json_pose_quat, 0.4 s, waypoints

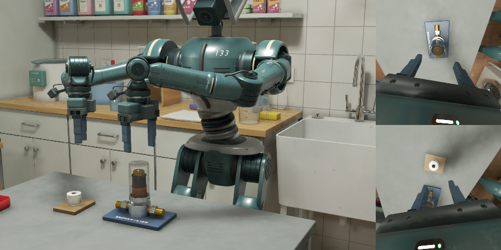R 517 -221 208, 6 4 -100, -89 -44 -7, 50. L 535 -4 214, 0 1 -100, -97 25 0, 78. Base. Camera 1613 688 528, -87 -44 -20, -45 89 0
{"right": {"position": [0.517, -0.221, 0.208], "rotation": [0.032, -0.849, 0.528, -0.017], "gripper": 0.050}, "left": {"position": [0.535, -0.004, 0.214], "rotation": [0.001, -0.612, 0.791, 0.003], "gripper": 0.078}, "base": [0.000, 0.000, 0.000]}

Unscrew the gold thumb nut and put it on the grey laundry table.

{"right": {"position": [0.517, -0.222, 0.209]}, "left": {"position": [0.535, -0.010, 0.134], "rotation": [0.002, -0.559, 0.829, 0.003], "gripper": 0.074}}
